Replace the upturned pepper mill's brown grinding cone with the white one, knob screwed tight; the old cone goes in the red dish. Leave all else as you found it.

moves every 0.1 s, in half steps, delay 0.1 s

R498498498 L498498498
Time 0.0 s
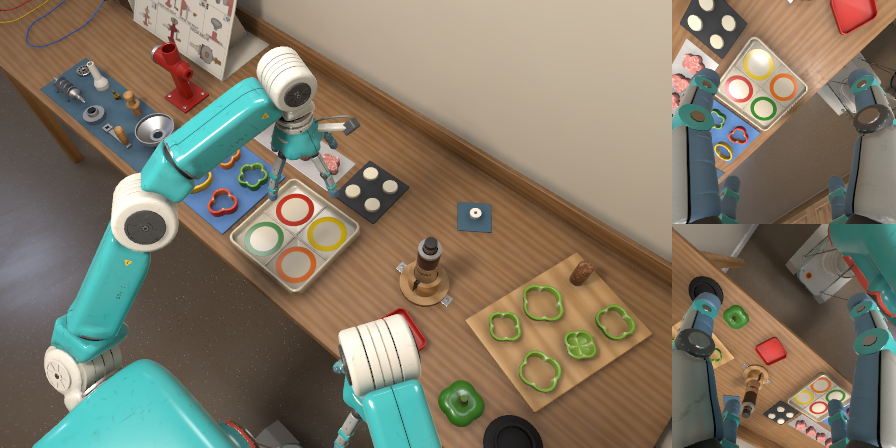C559 R502686297500600500428500569126t500427623i572500623m500572623r428500623e518658231 L473693400500600500573500432126t500573623i573500623m500427623r427500623e417669364

B504500501
B516500504
L502498502 B530500509
B542501514
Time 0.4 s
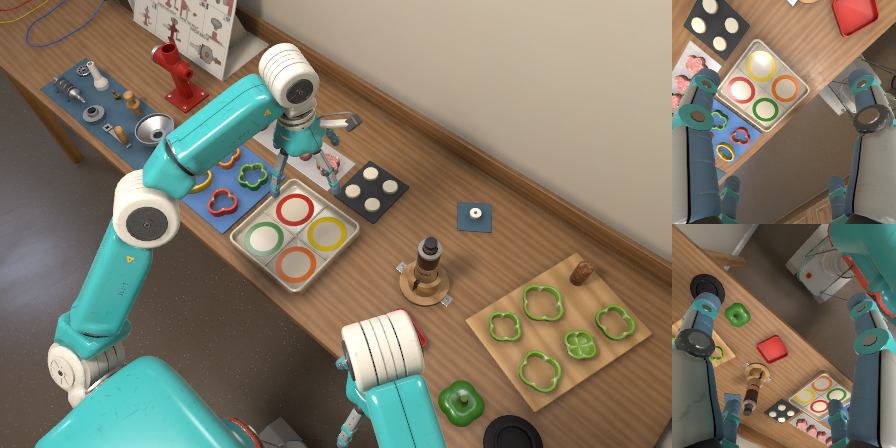C559 R504686300500600501427500569126t500427623i572500623m500572623r428500623e520658234 L474692402500600500573500432126t500573623i573500623m500427623r427500623e419669367

B551501517
B556501517
B555502515
B551502512
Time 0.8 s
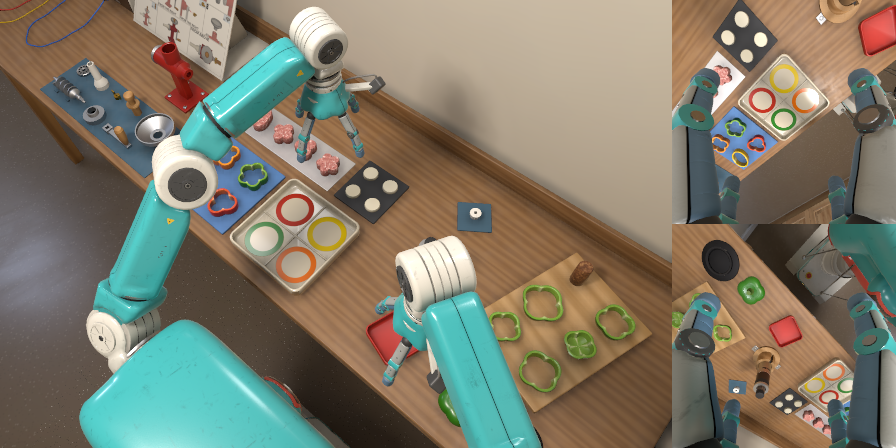C559 R520686322500600500424500565126t500427623i572500623m500572623r428500623e537658254 L484693423500600500577500436126t500573623i573500623m500427623r427500623e429669382

B542503505
B530503500
B514503494
hold
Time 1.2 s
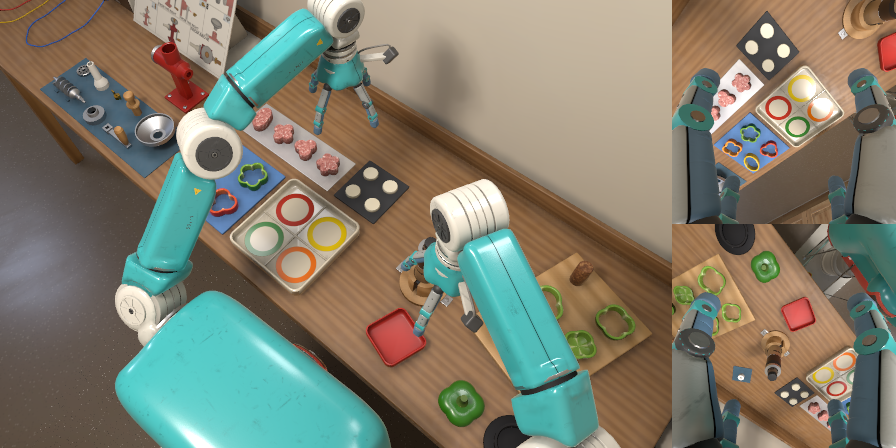C559 R529687337499600500421500562126t500427623i572500623m500572623r428500623e550658272 L490693437500600499579500439126t500573623i573500623m500427623r427500623e437669395

L495494492
hold
hold
hold
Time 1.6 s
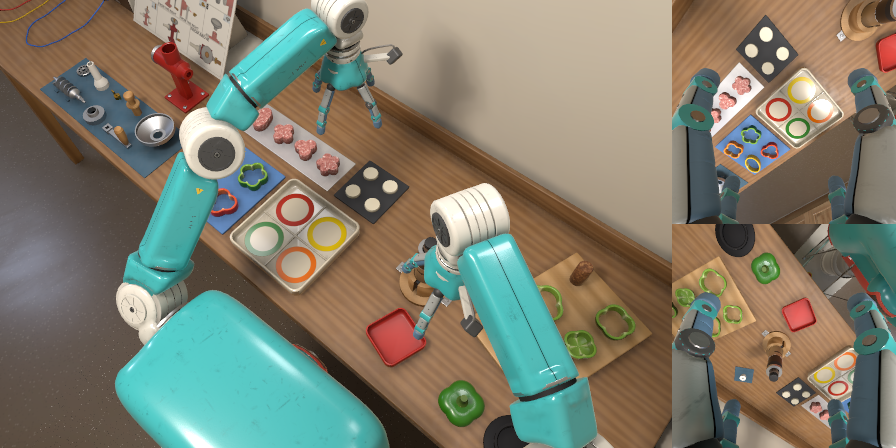C559 R529686336500600500422500563126t500427623i572500623m500572623r428500623e550658272 L491693436500600500578500438126t500573623i573500623m500427623r427500623e439669396

hold
hold
hold
hold
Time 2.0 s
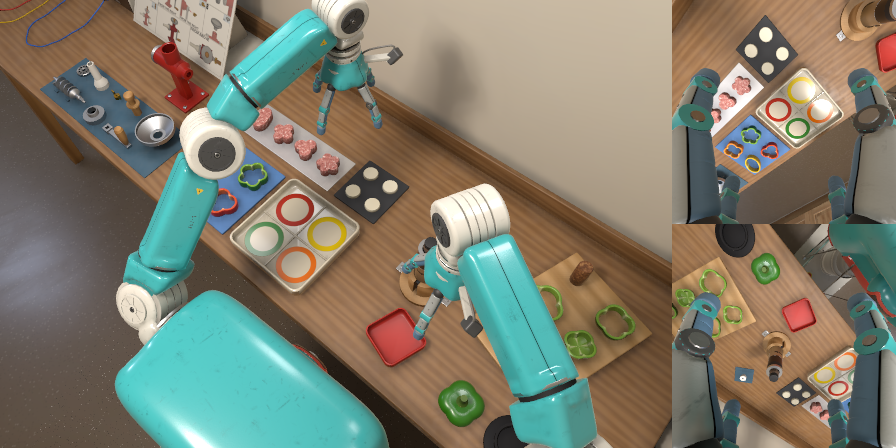C559 R529686336500600500422500563126t500427623i572500623m500572623r428500623e550658271 L491693436500600500578500437126t500573623i573500623m500427623r427500623e439669396

R514510499t500502500i498500500m500498500r502500500e518512501 L509504485500504500500t500497500i497500500m500503500r503500500 B500500500
R530522500t500511500i489500500m500489500r511500500e534524501 L518512471500508500500t500489500i489500500m500511500r511500500e492494499
R552538502t500512500i488500500m500488500r512500500 L533524457500512500500t500488500i488500500m500512500r512500500
R567550505t500510499i489500499m500489499r511500499 L542532449500516500500t500490500i489500500m500511500r511500500
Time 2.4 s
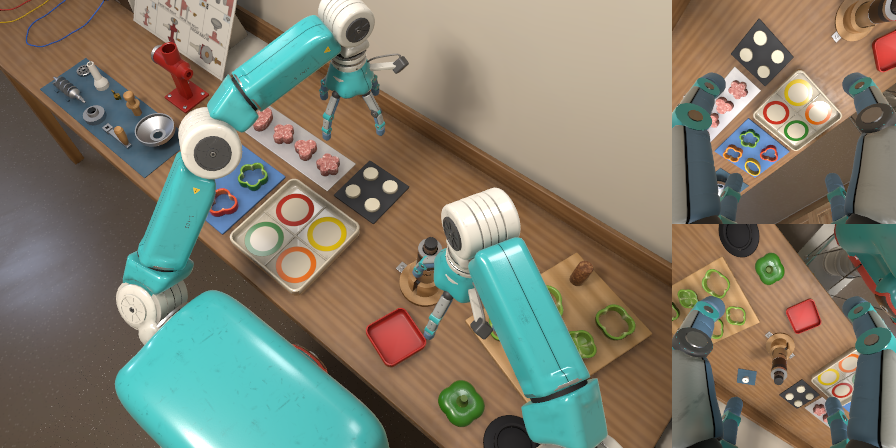C559 R534690336500600500422500563118t500434624i566500624m500566624r434500624e554660272 L494695432500600500575500434118t500566624i566500624m500434624r434500624e438669396

R575558504t500507499i490500499m500490499r510500499 L549536436500520500500t500493500i489500500m500511500r511500500
R580560502t500506500i489500500m500489500r511500500 L555538430500520500500t500494500i489500500m500511500r511500500
R583562504t500505500i488500500m500488500r512500500e535532487 L555542430500520500500t500495500i489500500m500511500r511500500
R583564506t500506500i488500500m500488500r512500500e531532490 L555544430500522498500t500495500i489500500m500511500r511500500
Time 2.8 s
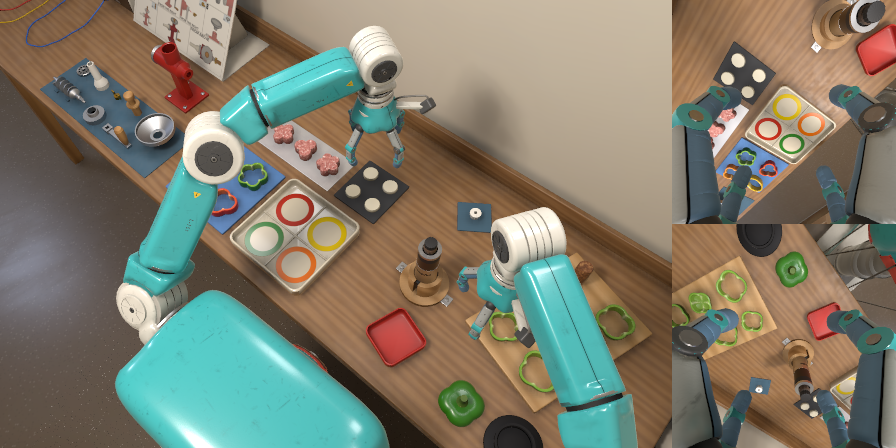C559 R551703337499600500422500563095t500444623i552500623m500552623r448500623e563668269 L506704418499600500565500424095t500555624i552500623m500448623r448500623e440668393

R583564506t500507500i488500500m500488500r512500500e530534494 L554542428500522498500t500493500i489500500m500511500r511500500
R581562506t500508500i489500500m500489500r511500500e528534498 L554542428500522500500t500492500i488500500m500512500r512500500
R575556504t500509500i495500500m500495500r505500500e524530500 L555542430500522500500t500491500i488500500m500512500r512500500
R564548503500500498500t500509500i495500500m500495500r505500500e520524500 L553542432500520500500t500492500i490500500m500510500r510500500
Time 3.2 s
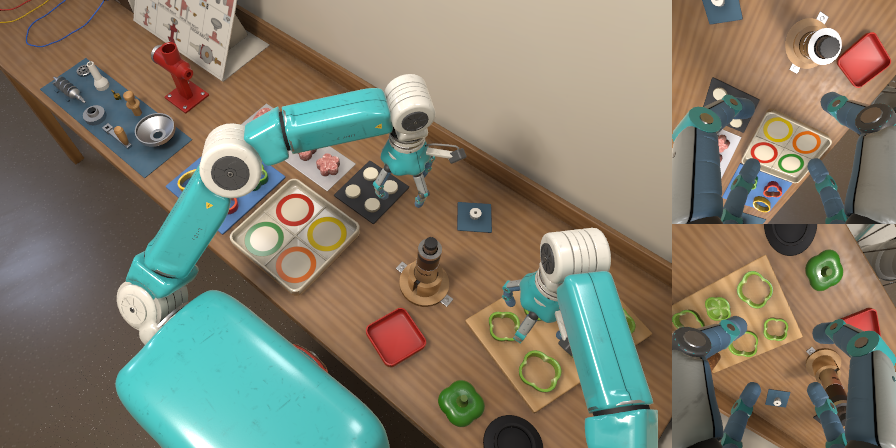C559 R569718339499600500422499563073t500453623i539500623m500539623r461500623e570675268 L519714403500600500551500414074t500547624i539500624m500461624r461500624e448670387

R548536502t500510500 L547536438500518498500t500490500i494500500m500506500r506500500
R532522501t500508499i485500497m500485497r515500497 L540530447500516498500t500488500i496500500m500504500r504500500
R514510499t500502500i499500500m500499500r501500500 L529524462500512500500t500496499i492500498m500508498r508500498
Rt500507499i491500498m500491498r509500498 L518514473500508500500t500486496i478500492m500522492r522500492
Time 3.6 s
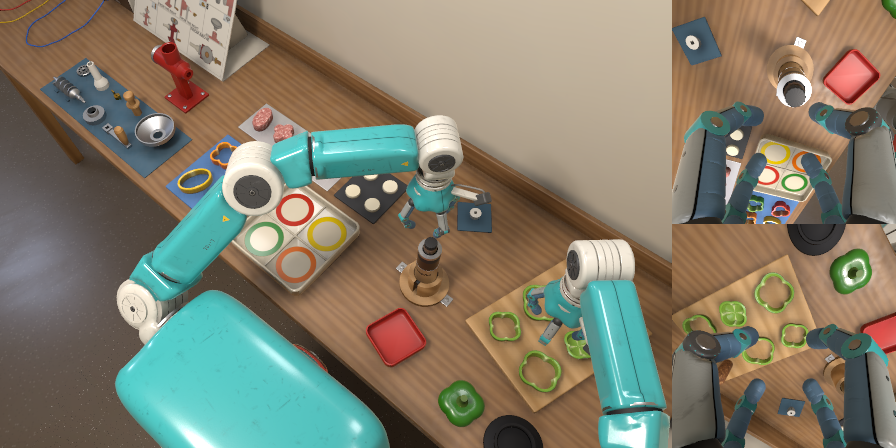C559 R579725340500600500422500563054t500464623i531500622m500531622r469500622e573680269 L529723390500600500539500408053t500535624i531500624m500469624r469500624e456674382

Rt500501500i506500501m500506501r494500501 L509504485t500496499i496500499m500504499r504500499
Lt500498501i506500502m500494502r494500502
Rt500498501 L498498498
hold
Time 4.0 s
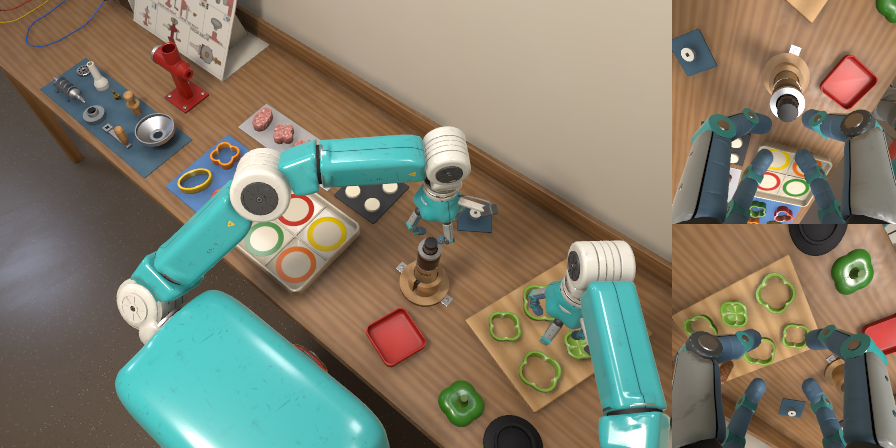C559 R579725340500600500422500563055t500465623i534500623m500534623r466500623e573680268 L531724388500600500537500407042t500530623i526500622m500474622r474500622e459677380

hold
Li502500500m500498500r498500500
hold
R498496498 L498496498
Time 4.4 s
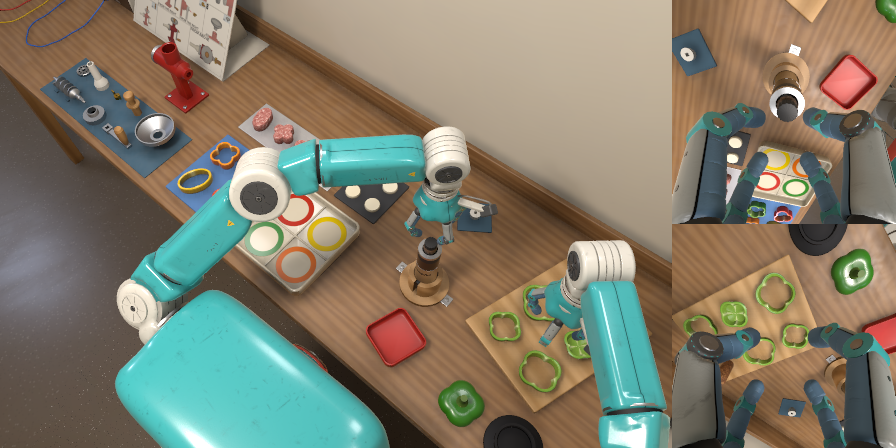C559 R579725340500600500422500563058t500465623i536500623m500536623r464500623e573680268 L531724388500600500537500407048t500531623i530500623m500470623r470500623e459676380

R498494498 L498494498
hold
hold
hold
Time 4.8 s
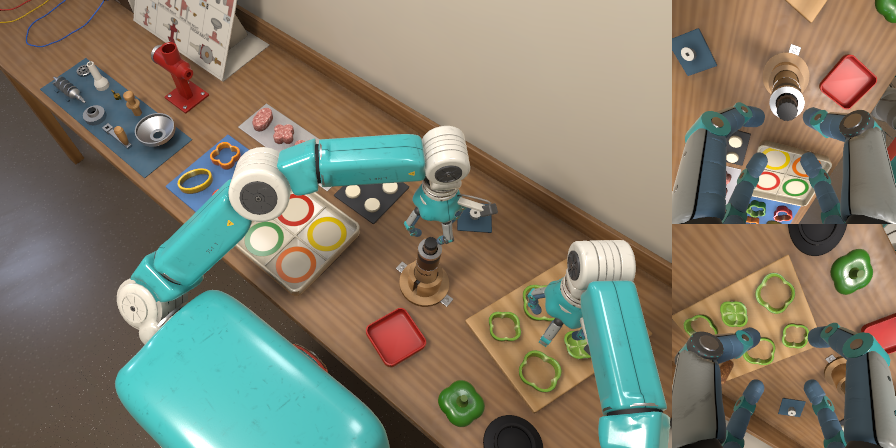C559 R579725340500600500422500563058t500465623i536500623m500536623r464500623e573680268 L531724388500600500537500407048t500531623i531500623m500469623r469500623e459676380

L498496498500538500500t500494500i495500500m500505500r505500500e500500500
L498496498500574500500
L498496498500586500500i495500500m500505500r505500500
L498500500500580500500t500496498i494500498m500506498r506500498
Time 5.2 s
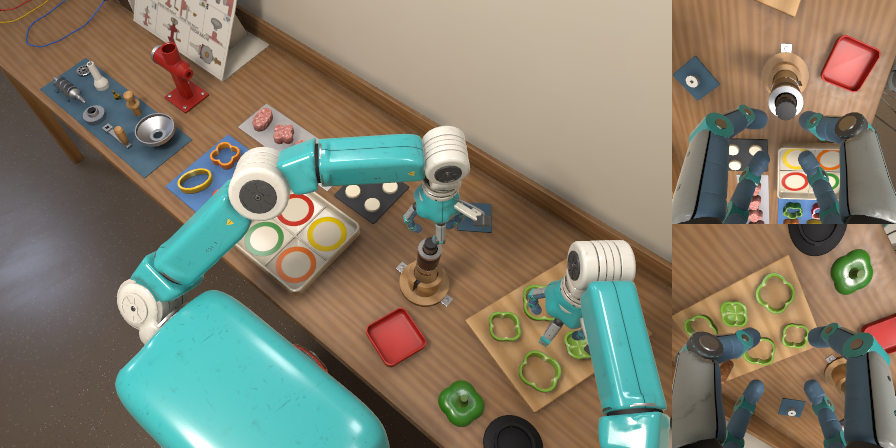C559 R579725340500600500422500563058t500465623i536500623m500536623r464500623e573680268 L531723388500600500503500400040t500526623i527500623m500473623r473500623e459677381

L500514498500550500500t500499500i498500500m500502500r502500500
L500526494500518500500
L499532492t500501501
L498534494e500500504
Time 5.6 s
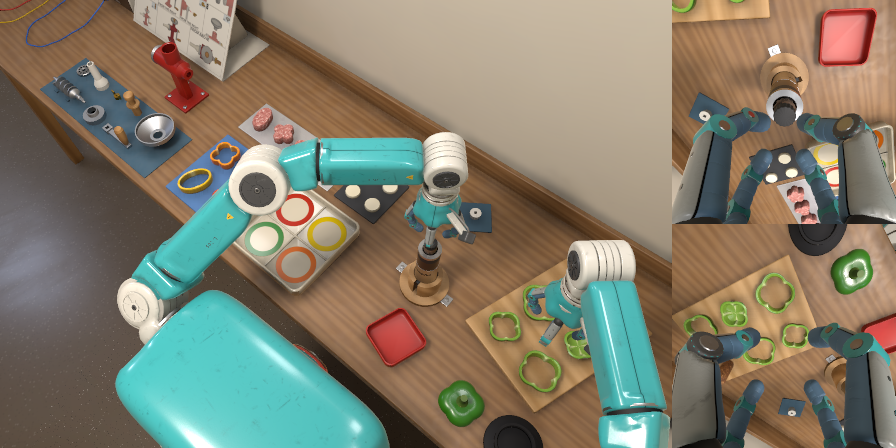C559 R579725340500600500422500563058t500465623i536500623m500536623r464500623e573680268 L531728387500600500472500404036t500524623i525500623m500475623r475500623e459678384

L498532496e500500502
L500528498t500495500i496500500m500504500r504500500
L498526498t500494500i495500500m500505500r505500500
L498522498t500494500i495500500m500505500r505500500
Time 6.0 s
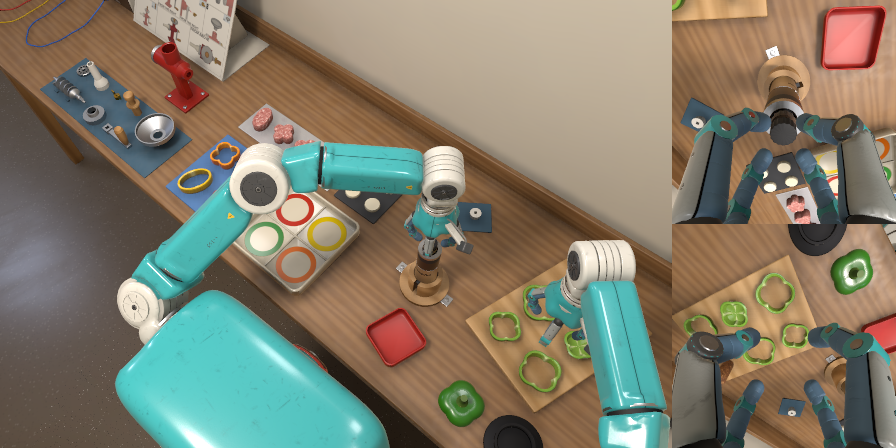C559 R579725340500600500422500563058t500465623i536500623m500536623r464500623e573680268 L531735387500600500472500404032t500522623i523500623m500477623r477500623e458679385

L498510498t500494500i495500500m500505500r505500500
Lt500494500i495500500m500505500r505500500
L500498498498500500500t500494500i494500500m500506500r506500500
Lt500500499i497500499m500501499r506500499
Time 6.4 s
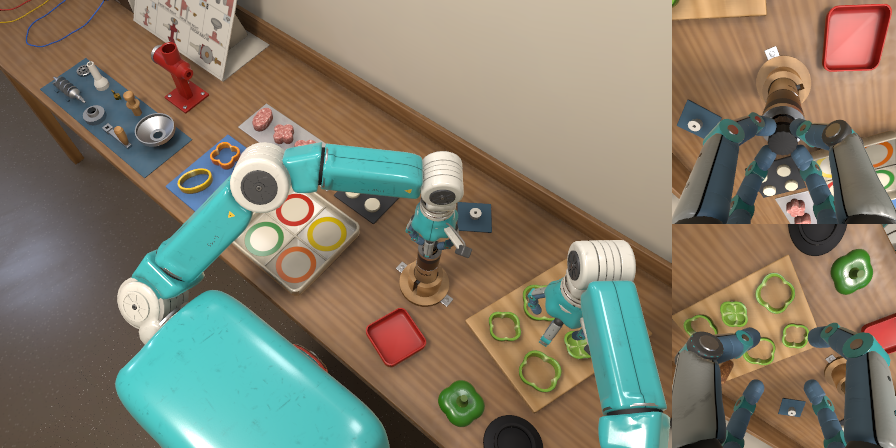C559 R579725340500600500422500563058t500465623i536500623m500536623r464500623e573680268 L530738387500600500472500404022t500516624i518500624m500481624r482500624e458679386

Lt500494496i492500496m500509495r508500496
L500498500500492500500t500488494i485500492m500516492r514500492
L498498500502458500500t500484492i480500489m500522489r520500489
L498498498502420500500m500521489r519500489
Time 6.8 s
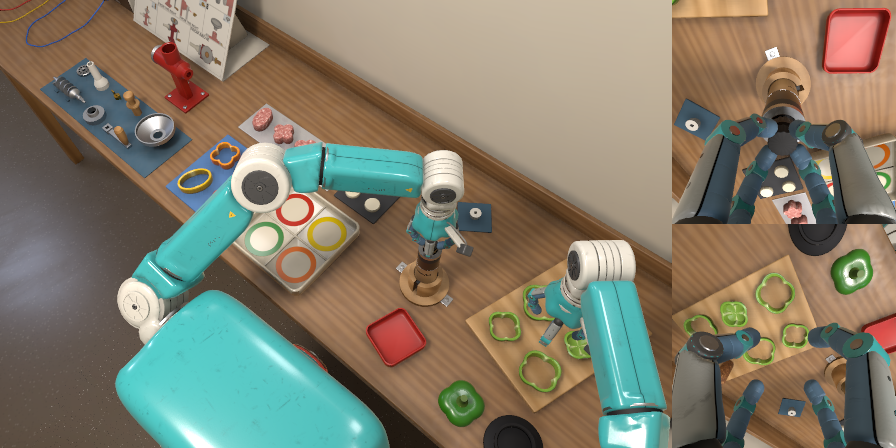C559 R579725340500600500422500563058t500465623i536500623m500536623r464500623e573680268 L531738387500600499479499402020t500515623i517500623m500482623r484500623e459679386

L498498498500402500500e502486476
L500498498500398500500
L500498498500396500500
L498498498500398500500
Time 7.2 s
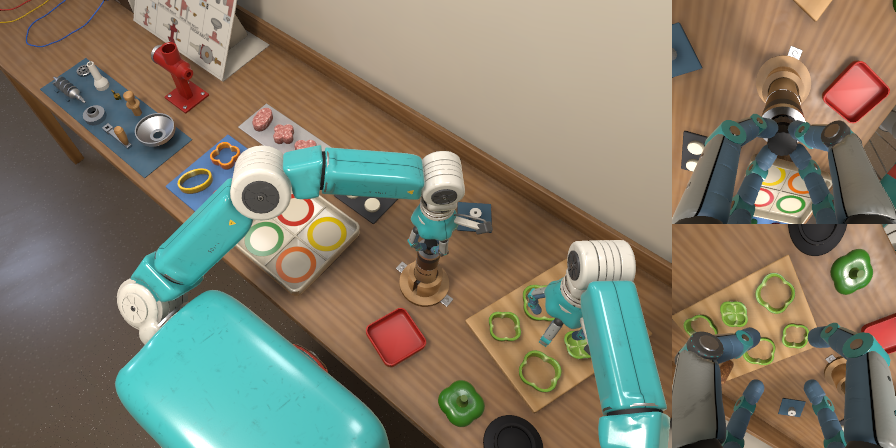C559 R579725340500600500422500563058t500465623i536500623m500536623r464500623e573680268 L531738387500600500549500413019t500514623i516500623m500482623r484500623e459677381

L498498498500398502500
L498498498500398502500e503498490
L500498498500398500500e500500498
L498498498500396500500e498502504
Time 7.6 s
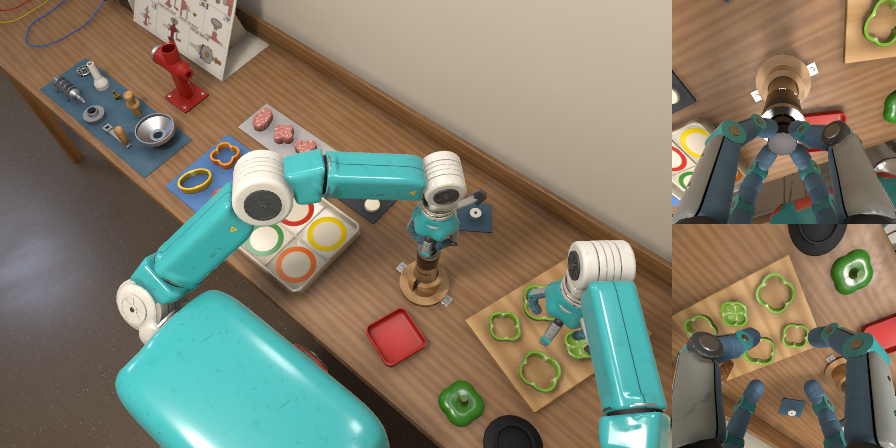C559 R579725340500600500422500563058t500465623i536500623m500536623r464500623e573680268 L531738387500600500596500472019t500514623i516500623m500482623r484500623e459676378

L498498498500398500500
L500498498500398500500e500500498
L500498498500398500500e500500502
L498498498500396500500e500500502
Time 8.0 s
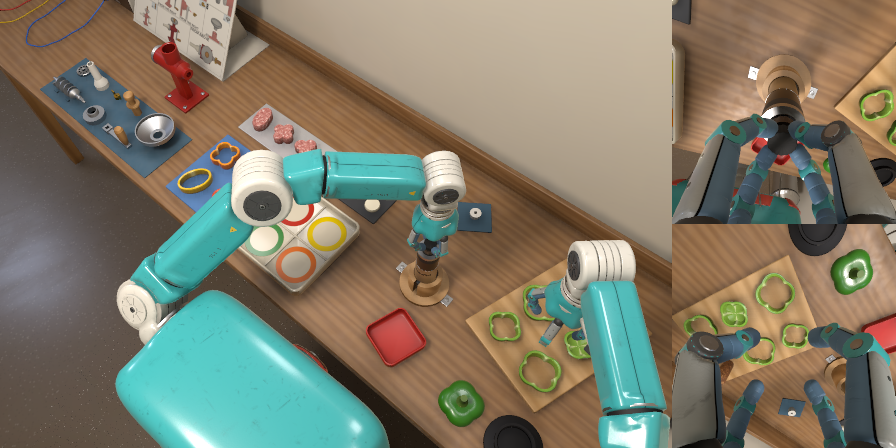C559 R579725340500600500422500563058t500465623i536500623m500536623r464500623e573680268 L531738387500600500588500548019t500514623i516500623m500482623r484500623e459676378

L498498498500396500500e500500502
L500498498500398500500
L500498498500398500500e502502500
L500498496500398500500e500504506
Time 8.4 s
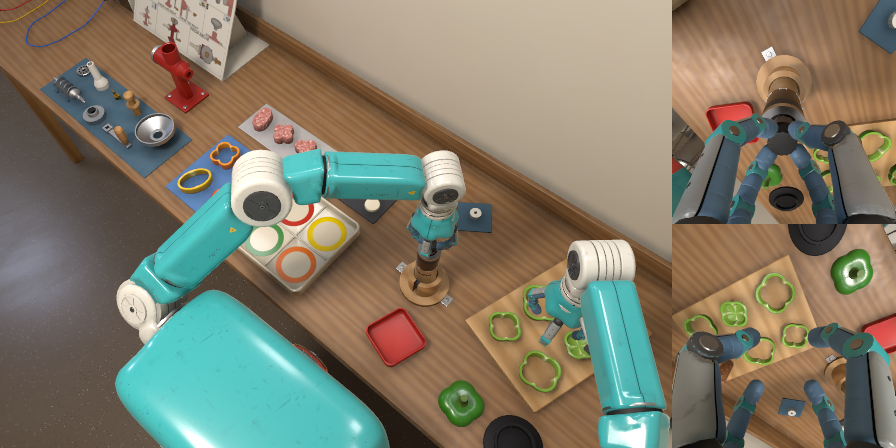C559 R579725340500600500422500563058t500465623i536500623m500536623r464500623e573680268 L530738387500600500529500596019t500514623i516500623m500482623r484500623e459675377

L498498498498396500500
L498498498498398500500e502500500
L500498498500398500500e502502504
L500500498500398500500t500489495i485500493m500516493r514500493
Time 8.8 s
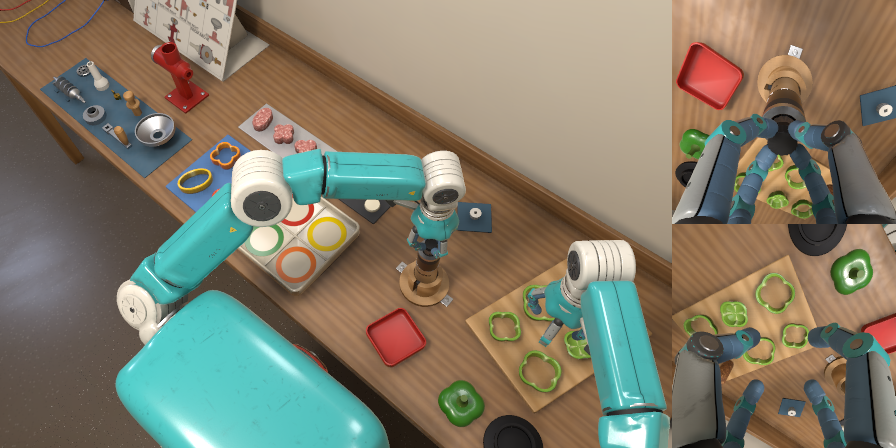C559 R579725340500600500422500563058t500465623i536500623m500536623r464500623e573680268 L530738387500600500454500589019t500514623i516500623m500482623r484500623e459675378

L500500498500398500500t500496498i495500498m500506498r505500498e503498490
L500500498500404500500t500501500i501500500m500499500r499500500
L500500500500440500500t500502500i502500500m500498500r498500500
L500500498500478500500t500503500i503500500m500497500r497500500
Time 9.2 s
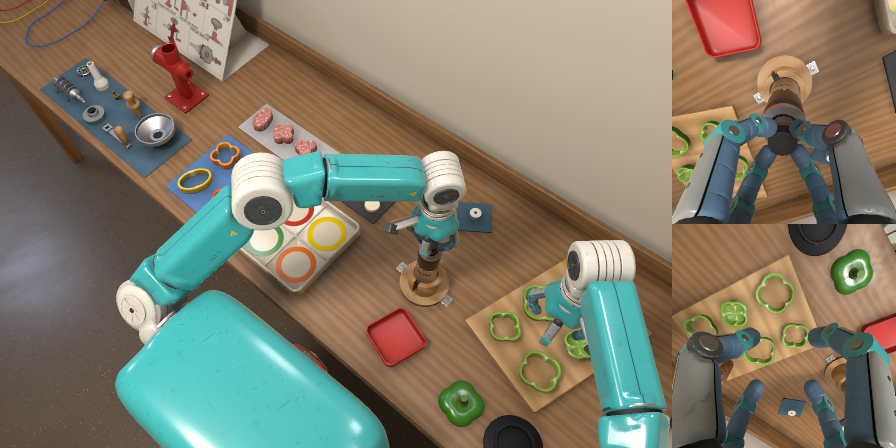C559 R579725340500600500422500563058t500465623i536500623m500536623r464500623e573680268 L531738387500600500407500537022t500516624i518500623m500481624r482500623e460675376

Lt500504500i504500500m500496500r496500500
L498496498t500508500i506500500m500494500r493500500
Li504500500m500497500r496500500
Lt500503500i503500500
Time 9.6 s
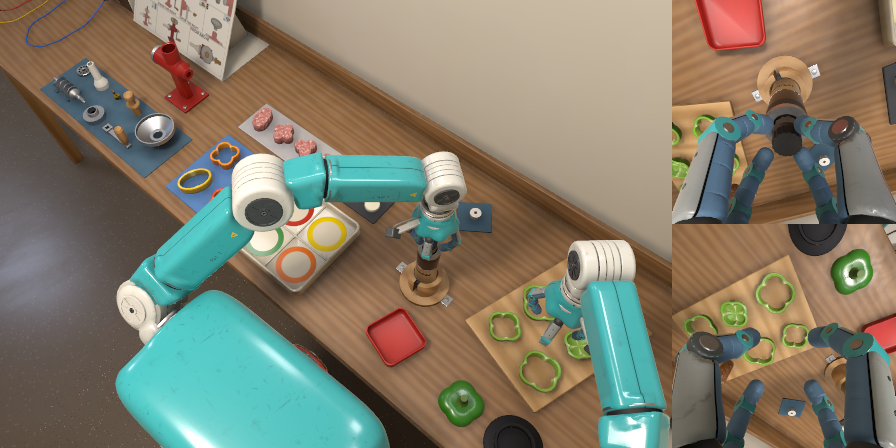C559 R579725340500600500422500563058t500465623i536500623m500536623r464500623e573680268 L531738387500600500406500533033t500523624i522500623m500476623r477500623e460675375

L498498500500510500500
L498498500500548500500
L498496498500586500500
L500496500500602500500
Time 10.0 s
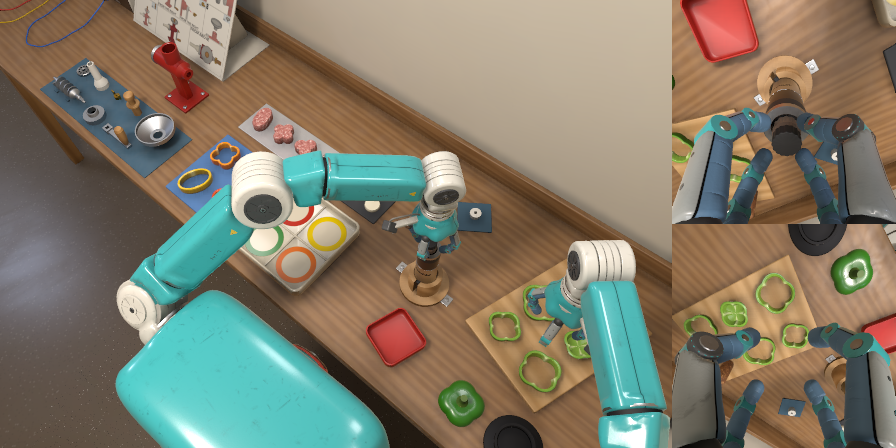C559 R579725340500600500422500563058t500465623i536500623m500536623r464500623e573680268 L530738387500600500417500556035t500524624i524500623m500476623r476500623e459675377

L500498500500604500500
L498496500500602500500
L498496498500602500500
L498498498500604498500e499508518
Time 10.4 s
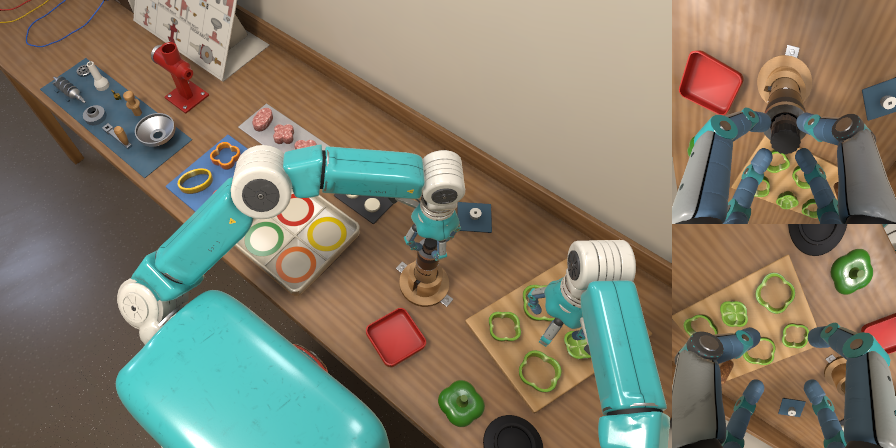C559 R579725340500600500422500563058t500465623i536500623m500536623r464500623e573680268 L530738387499600500480500598035t500524624i524500623m500476623r476500623e459678382

L498498498500604498500
L498496498500604500500
L500496500500604500500
L500498500500604500500
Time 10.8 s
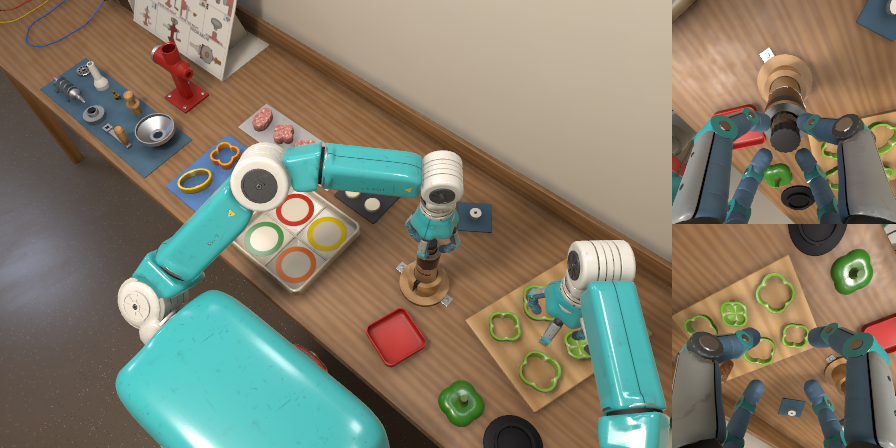C559 R579725340500600500422500563058t500465623i536500623m500536623r464500623e573680268 L530738387500600499556501583035t500524624i524500623m500476623r476500623e458680387

L498496498500604500500
L498496498500604498500
L498498498500604498500e499508514
L498498500500604500500
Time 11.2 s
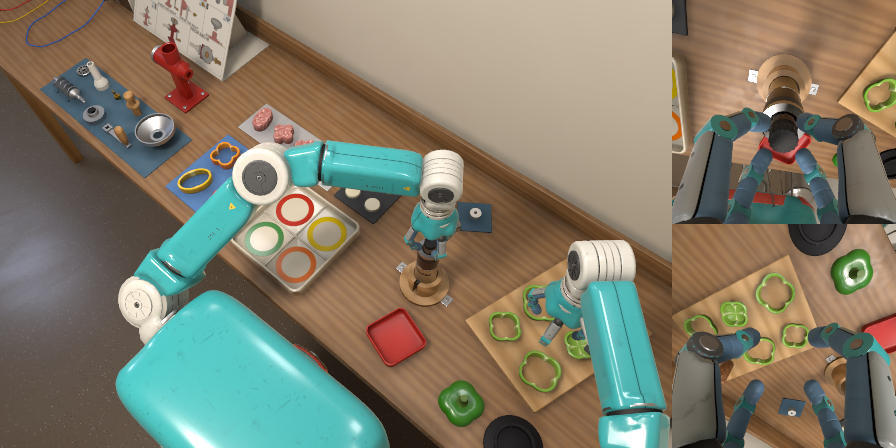C559 R579725340500600500422500563058t500465623i536500623m500536623r464500623e573680268 L530738387500600499598500519035t500524624i524500623m500476623r476500623e458683391

L498496498500604500500
L500496498500604498500
L500498500500604498500
L498498500500604500500
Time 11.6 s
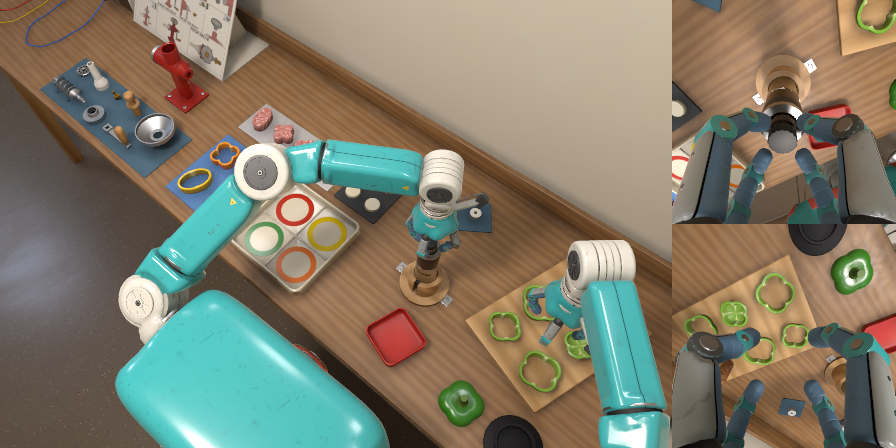C559 R579725340500600500422500563058t500465623i536500623m500536623r464500623e573680268 L530738387500600499582500443035t500524624i524500623m500476623r476500623e459686394

L498498498500604500500
L498496498500604500500
L498496498500604500500e502508504
L498496498500604498500
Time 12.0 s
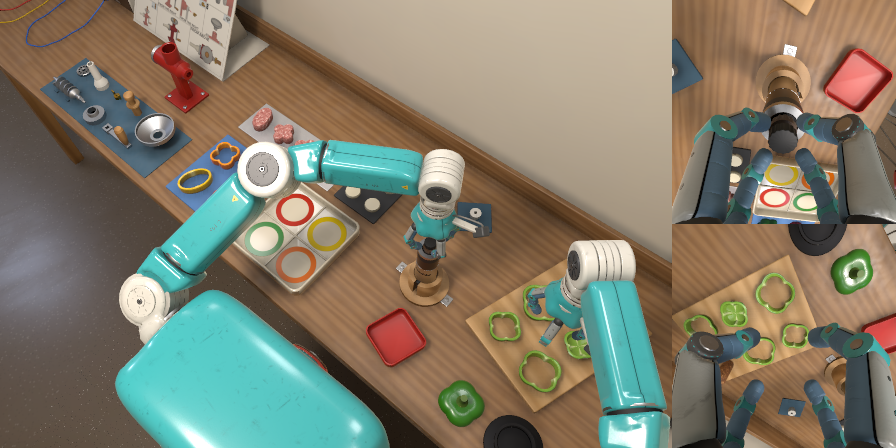C559 R579725340500600500422500563058t500465623i536500623m500536623r464500623e573680268 L530738387499600500518500402035t500524624i524500623m500476623r476500623e459690396

L500498498500604498500
L498498500500604500500
L498498498500604500500t500494500i495500500m500506500r505500500
L498496498500604498500
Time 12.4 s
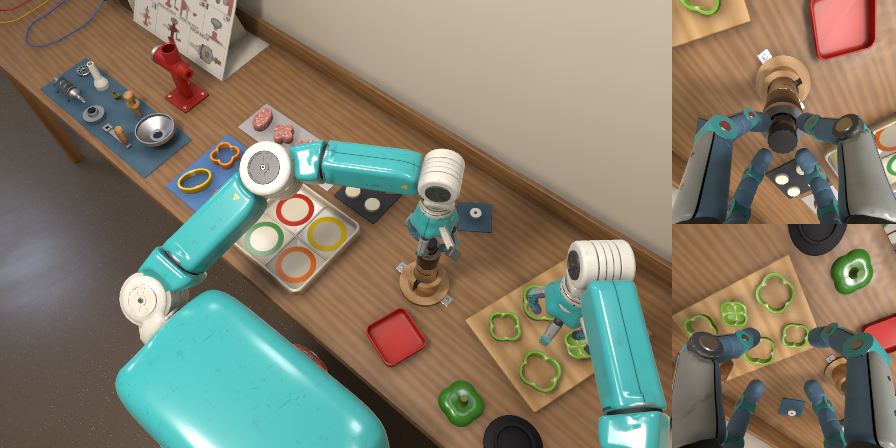C559 R579725340500600500422500563058t500465623i536500623m500536623r464500623e573680268 L530737387500600499442499418035t500524624i524500623m500476623r476500623e460692398

L498496498500594498500t500494500i495500500m500506500r505500500
L498498500500556500500t500494500i495500500m500506500r506500500
L500498498t500494500i495500500m500506500r505500500
Lt500499499i499500500m500501499r506500500
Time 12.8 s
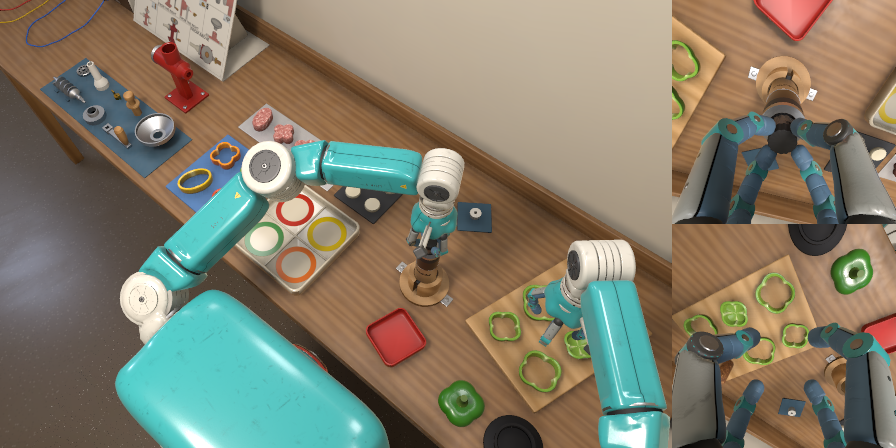C559 R579725340500600500422500563058t500465623i536500623m500536623r464500623e573680268 L530738387500600499408500460022t500517624i519500624m500481624r482500624e460695399

Lt500496498i496500498m500506497r504500498
Lt500492496i490500495m500512494r509500495
L500498498500472500500t500488494i484500492m500517492r514500492
L498496498500428500500t500489495i486500494m500516493r513500494e498484494
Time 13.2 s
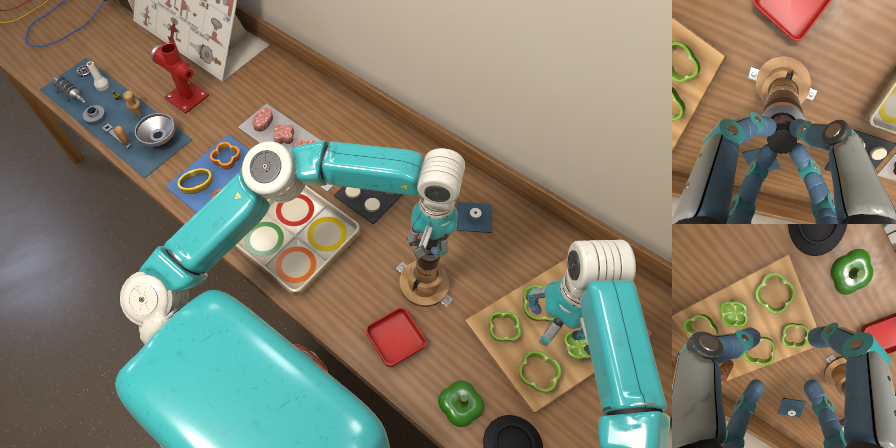C559 R579725340500600500422500563058t500465623i536500623m500536623r464500623e573680268 L530738387500600499410499457021t500516624i518500623m500482624r484500623e460695399

L498496498502400500500i486500494r512500494
L500496498502394500500
L500496498500392500500i486500493m500516492r513500494
L498496500498392500500
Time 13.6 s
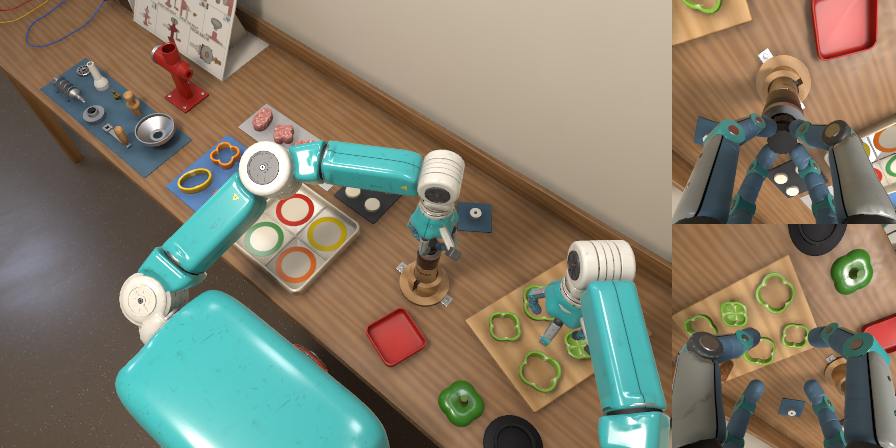C559 R579725340500600500422500563058t500465623i536500623m500536623r464500623e573680268 L530738387500600500461500408020t500515624i518500623m500482624r484500623e459692398

L498496500500392500500t500489495i485500493m500517492r513500493
L500496498500392502500
L498496498500392502500t500488494r514500493e499482486
L498496498500392500500
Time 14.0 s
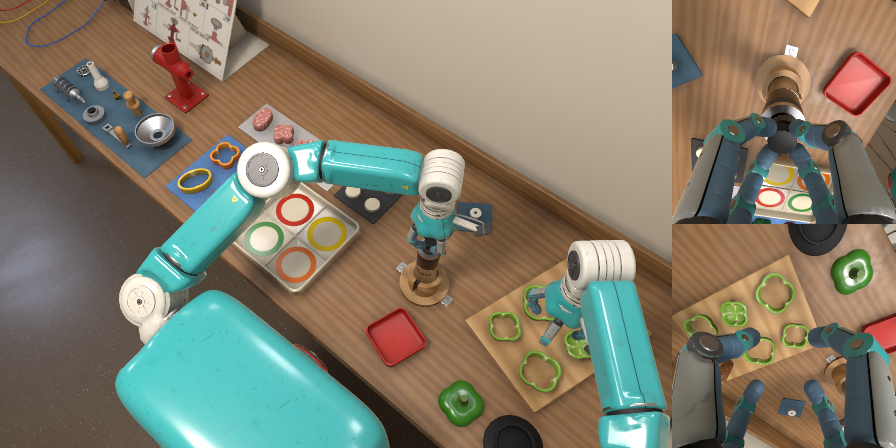C559 R579725340500600500422500563058t500465623i536500623m500536623r464500623e573680268 L530738387499600499541500409020t500515624i518500623m500483624r484500623e459690396

L498496500500392500500
L498496500500392500500
L498496498500392500500
L498496498500392502500
